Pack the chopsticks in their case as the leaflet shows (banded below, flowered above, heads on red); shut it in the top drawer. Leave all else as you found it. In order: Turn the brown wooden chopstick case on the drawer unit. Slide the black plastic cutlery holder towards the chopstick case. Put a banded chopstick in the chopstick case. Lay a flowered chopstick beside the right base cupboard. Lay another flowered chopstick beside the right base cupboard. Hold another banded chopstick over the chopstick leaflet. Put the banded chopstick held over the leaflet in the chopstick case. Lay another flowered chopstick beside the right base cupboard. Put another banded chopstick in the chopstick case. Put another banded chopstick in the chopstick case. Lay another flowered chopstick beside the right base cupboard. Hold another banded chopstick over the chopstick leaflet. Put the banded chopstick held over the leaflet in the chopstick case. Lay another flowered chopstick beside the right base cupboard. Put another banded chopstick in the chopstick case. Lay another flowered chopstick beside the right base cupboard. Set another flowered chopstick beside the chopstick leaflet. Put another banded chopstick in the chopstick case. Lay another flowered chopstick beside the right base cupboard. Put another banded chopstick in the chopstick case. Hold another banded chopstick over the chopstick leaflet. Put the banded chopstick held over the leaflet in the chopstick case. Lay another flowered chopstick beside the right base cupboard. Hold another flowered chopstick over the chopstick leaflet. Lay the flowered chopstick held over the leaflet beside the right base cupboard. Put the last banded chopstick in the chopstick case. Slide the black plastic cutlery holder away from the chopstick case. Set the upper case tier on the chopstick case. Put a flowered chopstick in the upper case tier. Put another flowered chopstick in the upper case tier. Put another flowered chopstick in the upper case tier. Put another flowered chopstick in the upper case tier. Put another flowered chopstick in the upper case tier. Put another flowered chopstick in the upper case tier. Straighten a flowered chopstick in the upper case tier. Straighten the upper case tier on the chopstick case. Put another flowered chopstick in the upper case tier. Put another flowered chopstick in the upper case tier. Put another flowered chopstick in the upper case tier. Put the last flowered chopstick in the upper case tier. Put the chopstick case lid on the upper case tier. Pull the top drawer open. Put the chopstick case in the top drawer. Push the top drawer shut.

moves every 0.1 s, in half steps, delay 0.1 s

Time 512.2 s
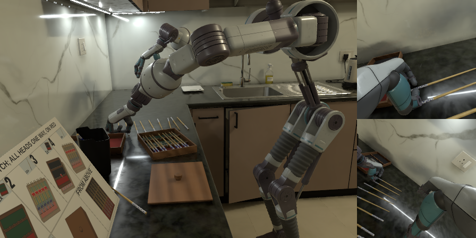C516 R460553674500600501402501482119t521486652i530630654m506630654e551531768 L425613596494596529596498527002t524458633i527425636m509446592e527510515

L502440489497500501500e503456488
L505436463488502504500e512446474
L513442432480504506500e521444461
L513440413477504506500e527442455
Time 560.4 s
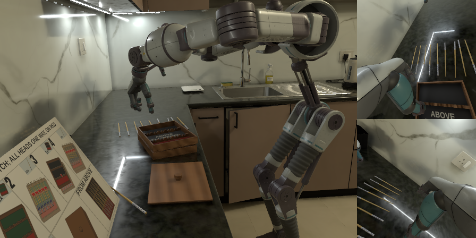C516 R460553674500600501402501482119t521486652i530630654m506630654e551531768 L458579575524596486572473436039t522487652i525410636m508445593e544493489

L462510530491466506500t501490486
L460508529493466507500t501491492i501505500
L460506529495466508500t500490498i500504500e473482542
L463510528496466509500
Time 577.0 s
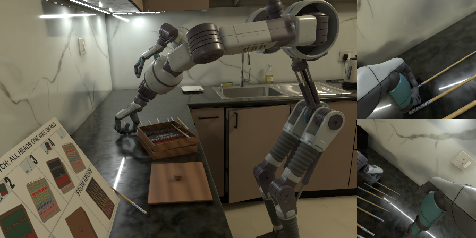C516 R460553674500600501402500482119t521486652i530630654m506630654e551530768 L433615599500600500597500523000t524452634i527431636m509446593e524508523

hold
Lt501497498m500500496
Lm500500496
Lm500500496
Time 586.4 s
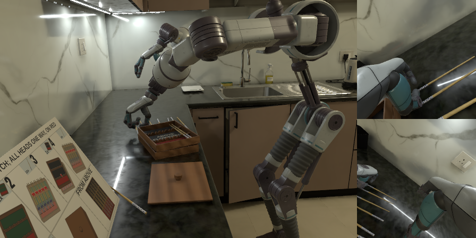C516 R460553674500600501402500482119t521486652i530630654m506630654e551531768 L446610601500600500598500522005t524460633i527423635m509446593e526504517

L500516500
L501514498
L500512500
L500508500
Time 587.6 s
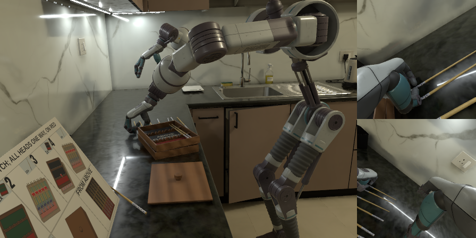C516 R460553674500600501402500482119t521486652i530630654m506630654e551531768 L446615601500600500598500522000t524455633i527427635m509446593e526508518

Lt500496500i500505500
Li500505500
Lt500499499i500501500
Li500501499
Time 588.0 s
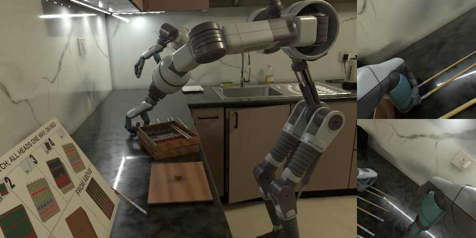C516 R460553674500600501402500482119t521486652i530630654m506630654e551531768 L446615601499600500598501522000t524453634i527431635m509446593e526508518

Lt501497498i501503498m500500496
hold
hold
Li500503499m500500496
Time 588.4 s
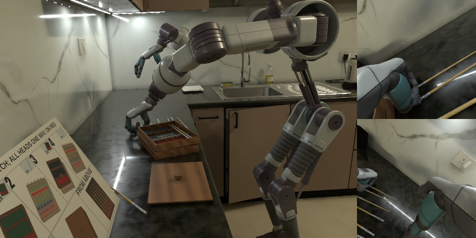C516 R460553674500600501402500482119t521486652i530630654m506630654e551531768 L446615601499600500598501522000t524453633i528432635m509446590e526508518

L500500500m500500496
L500492500m500500496
L501482498502500501500m500500496
L501472498506500502500e507482485
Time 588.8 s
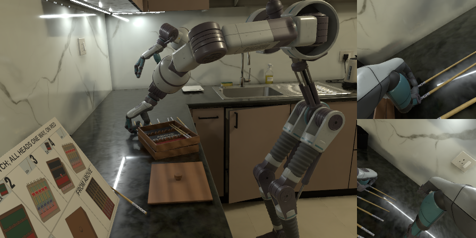C516 R460553674500600501402500482119t521486652i530630654m506630654e551531768 L446615601500600500598500522000t524452633i527432635m509446585e526508518

L501462498511500502500e512480474
L500454496517500504500m500499498e518482461
L507452490519498503500e527486448
L514446483519498503500e533482442
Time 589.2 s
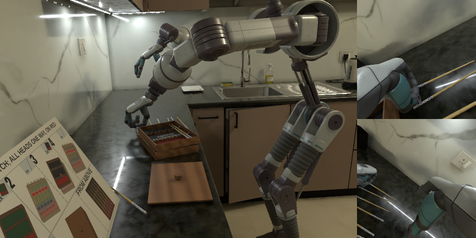C516 R460553674500600501402501482119t521486652i530630654m506630654e551531768 L446607601498600507598501522000t524452633i527432635m509446582e528504513

L525444469516496498500e536474437
L540450452510496495500e540470435
L551452443505494492500e546466432
L557450434503492492500e552458434
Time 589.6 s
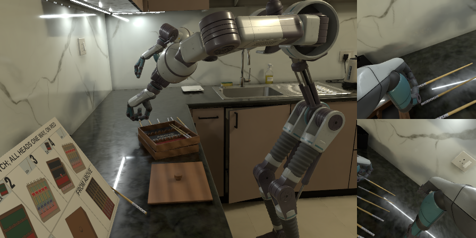C516 R460553674501600501402501482119t521486652i530630654m506630654e551531768 L451597595498598518597498524000t524452633i527432635m509445581e535499500

L565460430502492489500e555466433
L567468426502492489500e560470434
L568478425501492487500e565478433
L563474424502492489500e566478438
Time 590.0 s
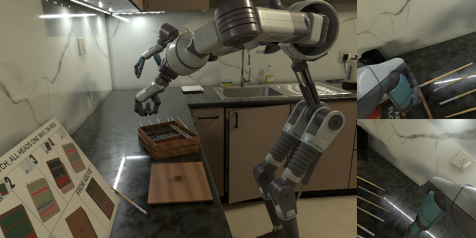C516 R460553674501600501402501482119t521486652i530630654m506630654e551531768 L464588581502598520595492530000t524452633i527432635m509445581e547493486

L569488423501494487500e568486439
L570496421503494488500e575492439
L570500421503492488500e577496443
L570506421502492489500e582500443
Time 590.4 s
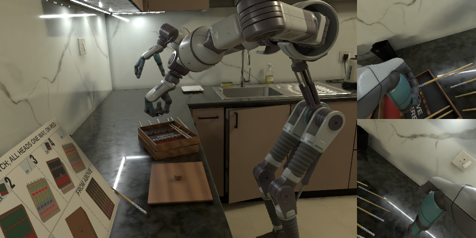C516 R460553674500600501402500482119t521486652i530630654m506630654e551531768 L478584566508597522593485535000t524452633i527432635m509445581e562490473

L570520421502494489500e581510448
L566522424504494491500e584512452
L565528430505494489500e580514457
L556528439504494491500e569516466
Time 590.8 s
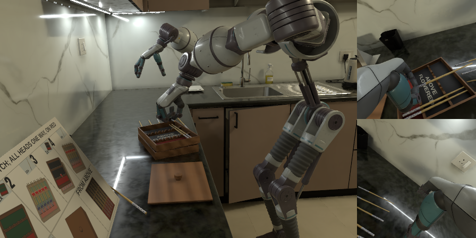C516 R460553674500600501402500482119t521486652i530630654m506630654e551531768 L492587550512596525590478539000t524452633i527432635m509445581e579491461

L538524456e551512476
L519524479i501504498
L503518495
L497512501
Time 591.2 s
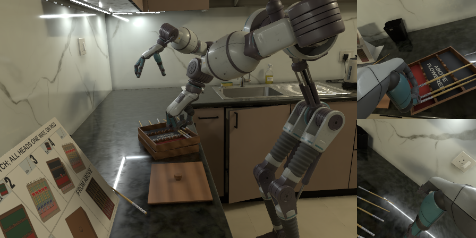C516 R460552674500600501402500482119t521486652i530630654m506630654e551531768 L501592540515595527588474541000t524452633i527432635m509445581e590494456

L497508501
hold
hold
hold
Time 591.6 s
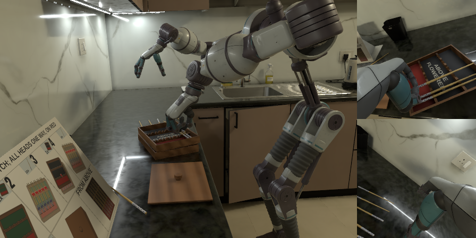C516 R460553674500600501402500482119t521486652i530630654m506630654e551531768 L501594541516595527588474541000t524452633i528432635m509445581e589495456

hold
L503522502502502501500
L508542503503504502500
L507542500503504502500
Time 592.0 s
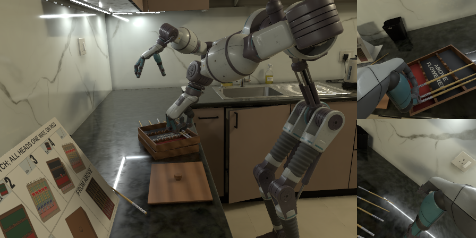C516 R460553674500600501402500482119t521486652i530630654m506630654e551531768 L501595541516595527588474540000t524452633i528432635m509445581e590495456

L503526499
L500516500502500501500e496504502
L501514503e493500503
hold
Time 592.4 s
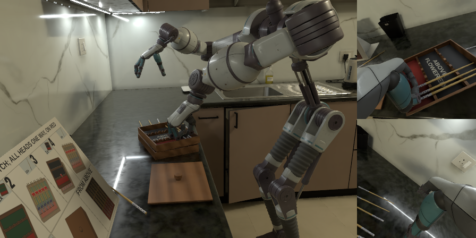C516 R460553674500600501402500482119t521486652i530630654m506630654e551531768 L502602541515595528589474538000t524452633i528432635m509445581e589499456

L500502500
hold
hold
Lt500498499i501503498
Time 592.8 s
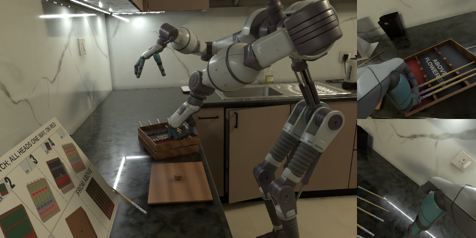C516 R460553674500600501402500482119t521486652i530630654m506630654e551531768 L502603541515595528589474538000t524452633i528432635m509445581e589498456

Lt500499500i500501500
Lt500501500i500499500
hold
Lt500502500i500499500
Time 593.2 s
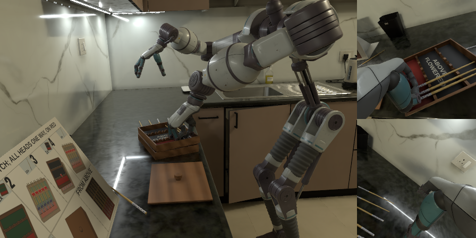C516 R460553674500600501402500482119t521486652i530630654m506630654e551531768 L502603541515595528589474538000t524452633i528432635m509445581e589498456

Li500498500
Lt500504500i499496500m500500502
Lt500504500i499494500m500501506
Lm500501509
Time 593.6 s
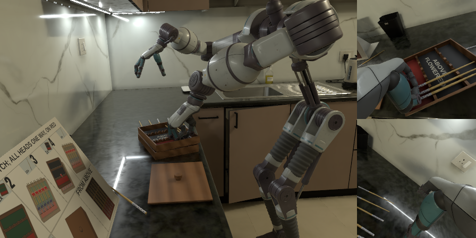C516 R460553674500600501402500482119t521486652i530630654m506630654e551531768 L502603541515595528589474538000t524454633i528430635m509445581e589498456

Lt500502500m500500507
L500498500m500500506
L498486499
L498468499
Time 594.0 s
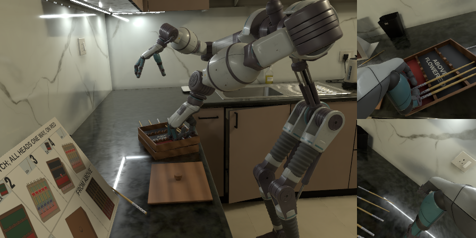C516 R460553674500600501402500482119t521486652i530630654m506630654e551531768 L502603541515595528589474538002t524458633i527425635m509446590e589498456

L498450503
L494442513497502501500
L474446540492504502500e453466522
L452456571487508501500e406464546
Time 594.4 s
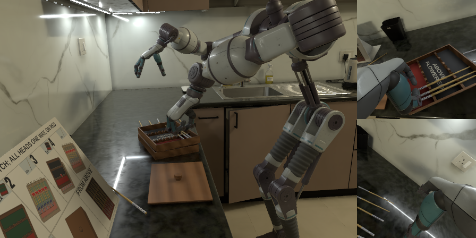C516 R460553674500600501402500482119t521486652i530630654m506630654e551531768 L501594542515595528589475538002t524458633i527425635m509446592e591496456

L438470591486510503500e387470560
L434478595485510505500e383476570
L437488593484508506500e385482578
L439496591486510507500e393492581
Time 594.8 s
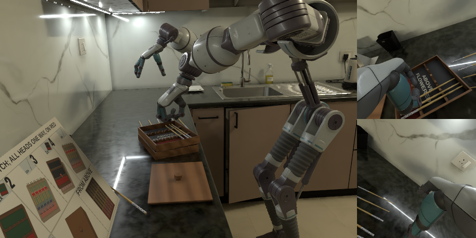C516 R459553674500600501402500482119t521486652i530630654m506630654e551531768 L490587558514597518592481535002t524458633i527425635m509446592e570489467

L436498592489510510500e402494585
L439518591489510510500e407506588
L439526591489508510500e416514586
L440534590492508509500e422522590
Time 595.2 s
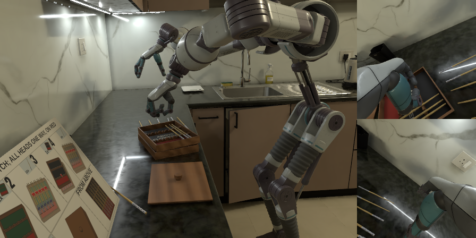C516 R460553674500600501402501482119t521486652i530630654m506630654e551531768 L477587576510599508595488530002t524458633i527425635m509446592e549488484

L443544585493508510500e431532584
L443544580493508510500e440534582
L457550567495508508500e452538571
L464536553497506508500e467528555
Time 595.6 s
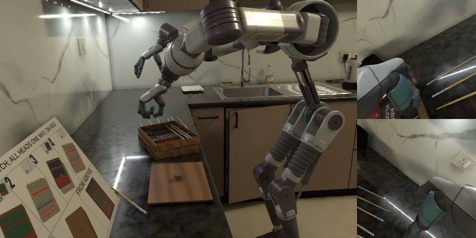C516 R460553674501600501402501482119t521486652i530630654m506630654e551531768 L465596594505600502597495525002t524458633i527425635m509446592e534494503

L475532534498504506500e478526538
L482524524500502504500e485520526
L490514515
L495508508501500503500
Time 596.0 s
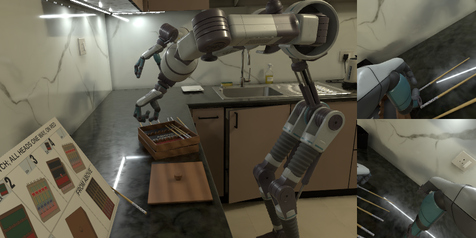C516 R460553674500600501402501482119t521486652i530630654m506630654e551531768 L458602603501600500598499522002t524458633i527425635m509446592e528498512

L498506503
hold
hold
hold
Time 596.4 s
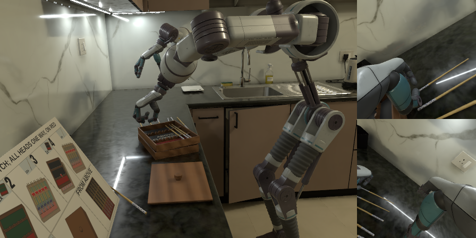C516 R460553674500600501402500482119t521486652i530630654m506630654e551531768 L457603604500600500598500522002t524458633i527425635m509446592e528500514

L492522497500498500500t500502500i500498500
L486542496500496500500
L485550493500496500500e494530513
L487540494499496502500e495522511
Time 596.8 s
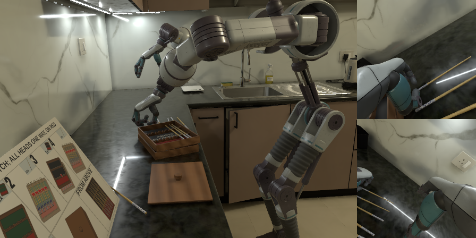C516 R460553674500600501402500482119t521486652i530630654m506630654e551531768 L456609604500600500597500523004t524459633i527423635m509446592e527503515

L491528496e497516508
L498522499e498514506
L500514500
L502514501
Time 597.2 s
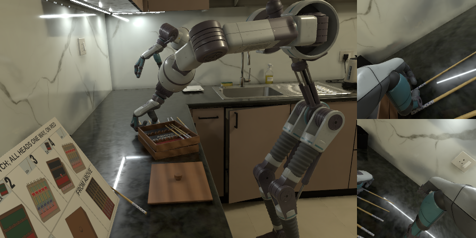C516 R460553674500600501402500482119t521486652i530630654m506630654e551531768 L454614603500600499597501525005t524460633i527423635m509446592e526506517

L500508500
Li499500500
hold
Li499499501
Lt500498500i500501501
Lt500495500i500504501
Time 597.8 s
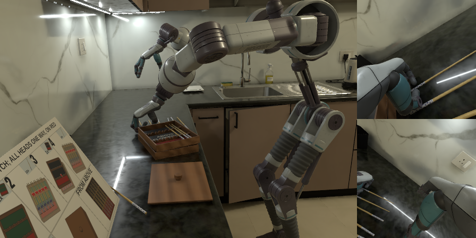C516 R460553674500600501402500482119t521486652i530630654m506630654e551531768 L454615603499600500597501525005t524460633i526424635m509446592e526508517

hold
Lt500496500i500504500
Lt500497500i500504500
Lt500497500i500504500
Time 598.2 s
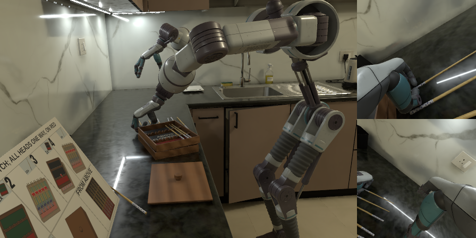C516 R460553674500600501402500482119t521486652i530630654m506630654e551531768 L454615603499600500597501525000t524455633i527428635m509446592e526508517

Lt500497500i500504501
Lt500497500i500504501
Lt500500501i500499501
Lt500500499i500501499
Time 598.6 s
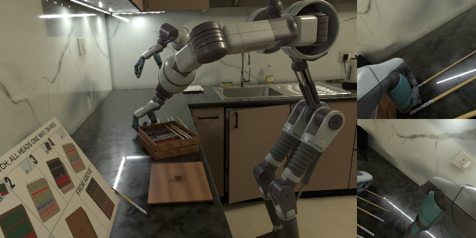C516 R460553674500600501402500482119t521486652i530630654m506630654e551531768 L454615603499600500597501525000t524453633i527431635m509446592e526508517

Lt501498498i501502498m500500496
hold
Lt500497499
Lm500500496
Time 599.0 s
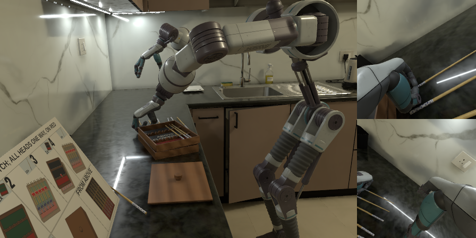C516 R460553674500600501402500482119t521486652i530630654m506630654e551531768 L454615603499600500597501525000t525453633i528431634m509446589e526508517

Lm500500496
Lm500500496
L502496501m500500496
L502486501501500498500
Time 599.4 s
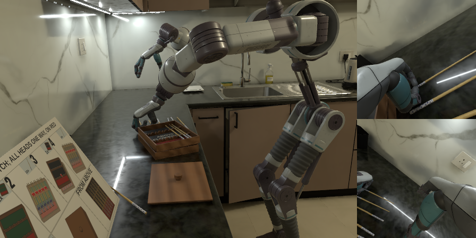C516 R460553674500600501402500482119t521486652i530630654m506630654e551531768 L454615603499600500597501525000t524452633i528431634m509446584e526508517

L500476500504500500500
L498468499508500503500i500503499m500499498
L500462496512500503500e514482471
L502454494517500504500e520480458
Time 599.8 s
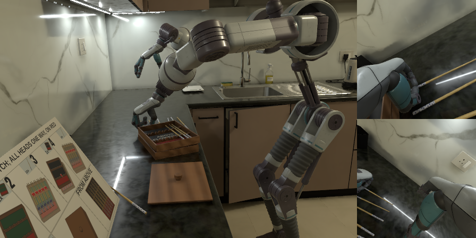C516 R460553674500600501402500482119t521486652i530630654m506630654e551531768 L454610603498600503597501525000t524452633i528431635m509445581e527506514

L506448487519498503500e528482446
L515450481518498502500e533484442
L524444463514496500500e539472440
L535448449509494494500e543466437
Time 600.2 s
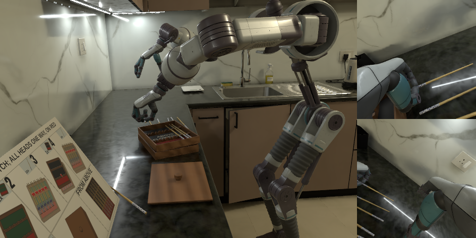C516 R460553674500600501402500482119t521486652i530630654m506630654e551531768 L456599600496599515597500526000t524452633i528432635m509445581e533502504

L544454436504494491500e547464435
L548458429502494489500e552464434
L552462424502492489500e558466433
L554466421502492489500e561470435
